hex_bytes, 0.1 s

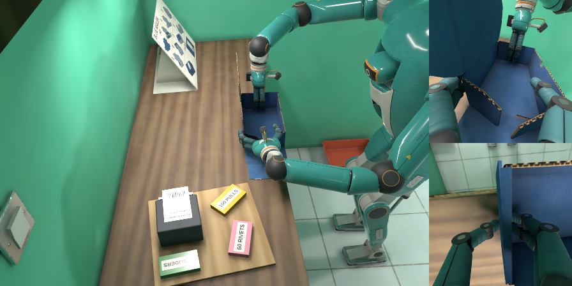R 122 876 1171, 0 100 -6, -1 -6 -100, 13, tips 0 -8 143, 12 22 145, -12 21 145. L 105 848 967, -15 22 97, 98 -11 17, 104, tips 0 61 145, 12 -60 147, -12 -60 146. Base. Camera 907, -4 68 73, 100 6 0

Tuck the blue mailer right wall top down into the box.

7FF7F87FB7B27FB804FFF8008137FC8008008008007F27FD8008008008008008004A5800800800800800800800800800800800800
